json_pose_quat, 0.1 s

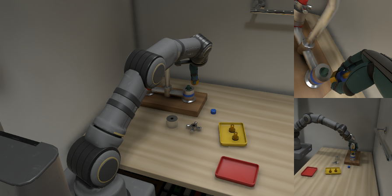R 658 -55 132, 0 0 -100, 93 38 0, 23, tips 13 21 104, 17 57 105, 3 57 105. Base. Camera -385 -404 763, 74 40 -54, 43 -90 -8
{"arm": {"position": [0.658, -0.055, 0.132], "rotation": [0.001, 0.557, 0.831, 0.000], "gripper": 0.023, "thumb": [0.013, 0.021, 0.104], "index": [0.017, 0.057, 0.105], "middle": [0.003, 0.057, 0.105]}, "base": [0.000, 0.000, 0.000]}

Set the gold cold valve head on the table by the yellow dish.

{"arm": {"position": [0.652, -0.114, 0.105], "rotation": [0.001, 0.586, 0.811, 0.000], "gripper": 0.008, "thumb": [0.014, 0.034, 0.101], "index": [0.017, 0.048, 0.103], "middle": [0.003, 0.052, 0.104]}}
